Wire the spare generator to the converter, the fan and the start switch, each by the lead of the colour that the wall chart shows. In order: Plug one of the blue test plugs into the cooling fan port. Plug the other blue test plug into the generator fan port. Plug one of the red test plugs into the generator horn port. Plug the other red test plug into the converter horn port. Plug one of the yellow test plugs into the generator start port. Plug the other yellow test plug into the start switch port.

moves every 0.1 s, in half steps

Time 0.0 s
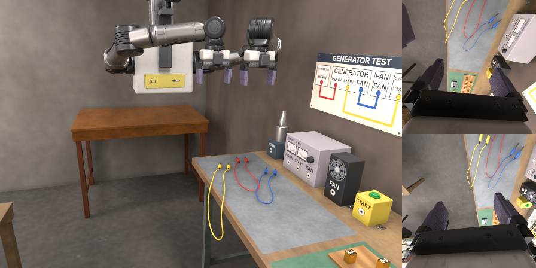C518 R510533499500600500596500528094e432499519 L549533494500600500596500528094e573506570

hold
B500501498
B500502492
B500504483
B500506474
B500508466
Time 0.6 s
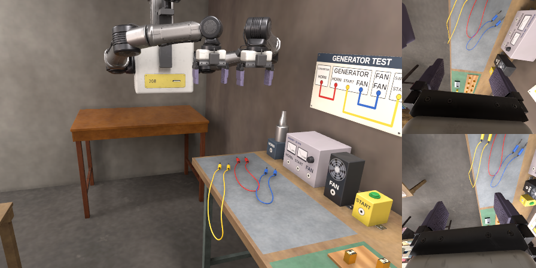C518 R506533497500600500597500524094e429499520 L544533490500600500597500524094e572506565

B500510458
B499512451
B498513444
B498515438
B497517433
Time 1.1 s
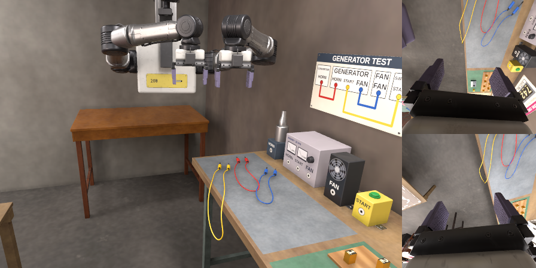C518 R487533491500600500600500505094e415499528 L523533477500600500600500505094e564506545

B495519428
B494520423
B493520420
B492520418
B490520417
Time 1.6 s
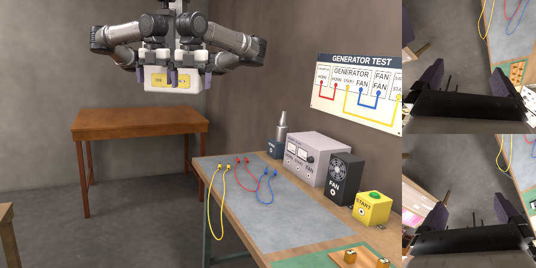C518 R456533491500600500597500477094e398499547 L487533467500600500597500477094e546506521

B488520416
B487520416
B487519417
B486517419
B485514422
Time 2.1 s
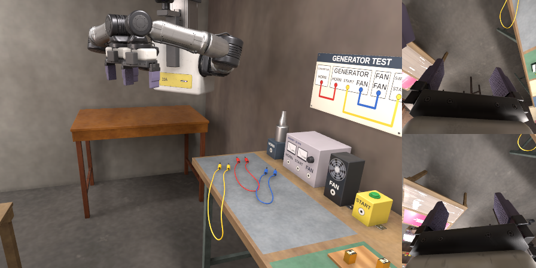C518 R425533504500600500586500448094e387499575 L448533472500600500586500449094e519506506

B485513426
B486512430
B487510436
B488508442
B490506449
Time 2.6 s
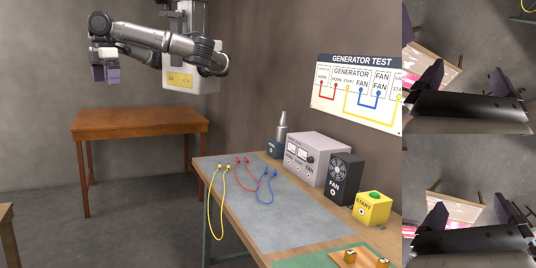C518 R403533524500600500570500429094e383499602 L416533488500600500570500429094e494506502

B491504456
B492503463
B494503471
B496502480
B497501489
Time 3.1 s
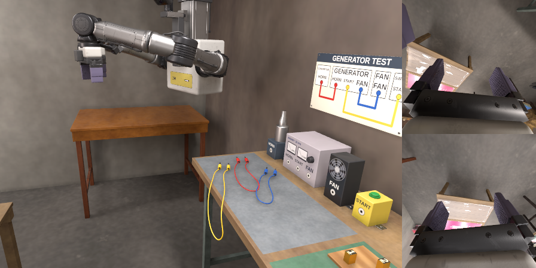C518 R393533537500600500560500420094e383499617 L402533499500600500561500420094e481506504

hold
hold
hold
hold
hold
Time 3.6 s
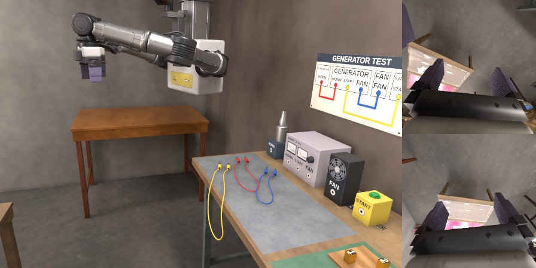C518 R392533537500600500560500420094e384499618 L401533500500600500560500420094e481506504

hold
hold
R500508500e500508500 L500508500e500508500
R500522500e500522500 L500522500e500522500
R500536500e500536500 L500536500e500536500
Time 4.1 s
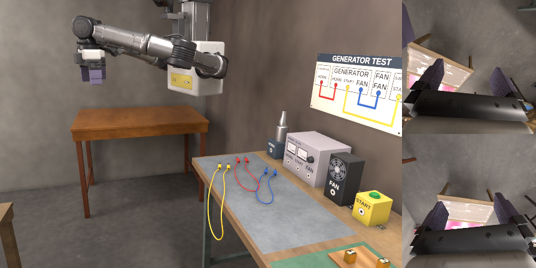C518 R392536537500600500560500420094e384501618 L401536500500600500560500420094e481508504

R500536500e500536500 L500536500e500536500
R500524500e500526500 L500524500e500526500
R500508500 L500508500
hold
hold
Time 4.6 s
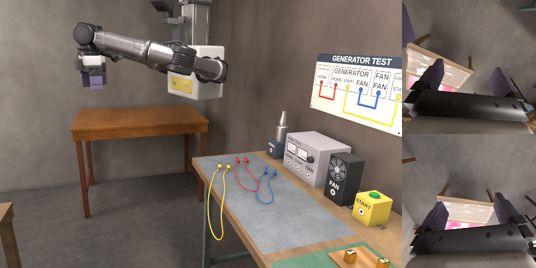C518 R392540537500600500560500420094e384506618 L401540500500600500560500420094e481514504

hold
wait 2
L498502501501500502500
L497504504505498504500
L497506506508494507500
L496508509512492509500e510504494
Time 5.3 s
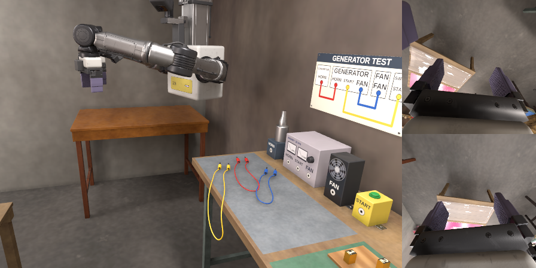C518 R392540538500600500560500420094e384506618 L401541501496600504562506422094e481515503

L493510513518490511500e515504494
L493510516522488515500e520508491
L491510517526484518500e521514488
L490508519531478519500e527516487
L488506523537474521500e529518486
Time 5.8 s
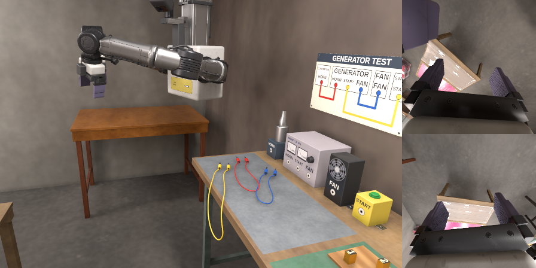C518 R392540537500600500560500420094e384506618 L398544505479594525570533437094e487517501

L488502523541472520500e533522486
L488492523547468522500e538520486
L490486519553464521500e542520485
L492480514559460520500e547524485
L492470507564456517500e552526487
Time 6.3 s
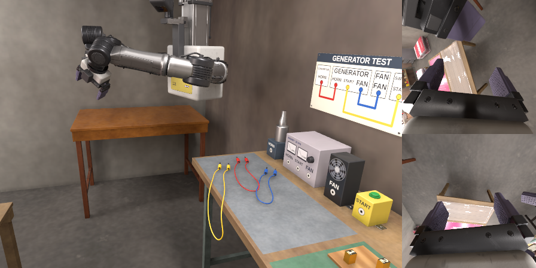C518 R393540538500600500560500420094e384507618 L395540511450569553574565485094e497523497

L494462497569452516500e555526488
R500502500 L496456484574448514500e556524489
L501454469581446510500e557528491
L508452452587444508500e562528493
L515456437592444506500e565524493
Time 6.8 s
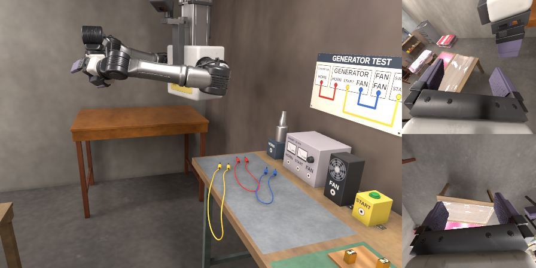C518 R392540538500600500560500420094e384507618 L395529503417521552555552566094e511529494

L523462418596442504500e567518497
L532474402599440502500e569520500
L544488390603440500500e571522504
L555506382605440499500e570520507
L568526380606438498500e574510509
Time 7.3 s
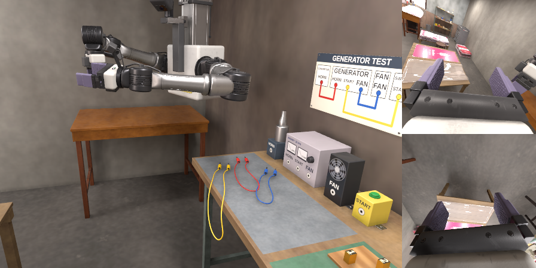C518 R392540537500600500560500420094e384506618 L407525475400492503506468594094e530534495

L582546381606438498500
L596566389608436497500
L607584401608434497500
L618598420605434496500
L628610442602432493500
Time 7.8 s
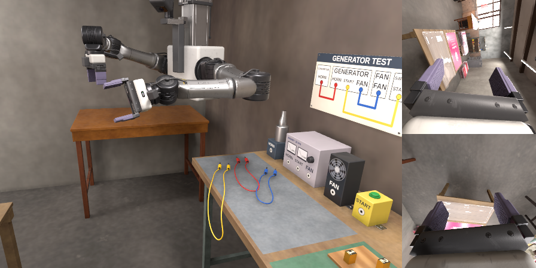C518 R392540538500600500560500420094e384507618 L435546449416521449467407515094e549534499

L635616468597432489500
L642618492594430488500
L650618510592428485500
L656616525588424481500
L660608536583422476500
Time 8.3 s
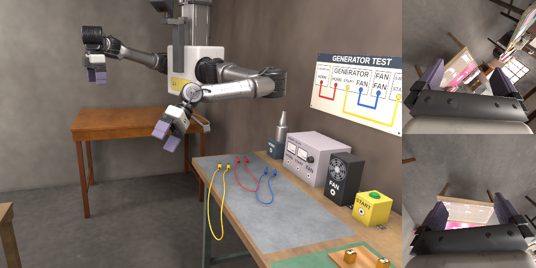C518 R393540538500600500560500420094e384507618 L474577450461577449481439423094e565533506

L664598548579418474500
L666584556575416470500
L661568563571418467500
L650548572566420466500
L636530580560424464500
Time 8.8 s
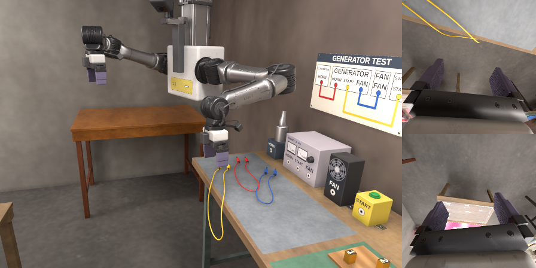C518 R392540538500600500560500420094e384507618 L516595467509600499542495410094e576530514

L621514581556430464500
L606500578551438464500
L591488573548446466500
L578480566542452469500
L567474559538458470500e519494517
